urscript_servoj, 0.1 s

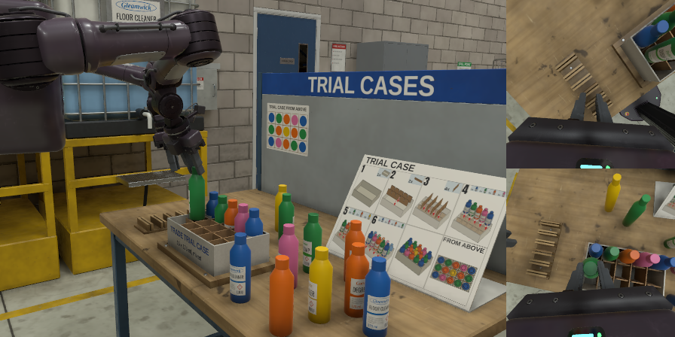R joints 98 -4 -103 89 -67 -18 -21, 484 146 1048, 42 18 -89, 39 -92 0, 25. L joints 111 71 -123 103 -64 4 -93, 487 357 1017, 17 -12 -98, -57 -82 0, 18. Torso joints 835. Base. Camera 73 -1027 1290, 44 88 -19, 89 -45 1
servoj([1.7075, -0.0705, -1.8003, 1.5462, -1.1693, -0.3062, -0.3685]) # right
rq_move(197) # right
servoj([1.9363, 1.2361, -2.1468, 1.7989, -1.1105, 0.0704, -1.6236]) # left
rq_move(213) # left
set_torso([0.835])
set_base([0.000, 0.000, 0.0000])

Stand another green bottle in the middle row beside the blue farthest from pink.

servoj([1.6960, -0.0706, -1.8111, 1.5436, -1.1573, -0.3165, -0.3735]) # right
rq_move(208) # right
set_base([0.000, 0.000, 0.0002])
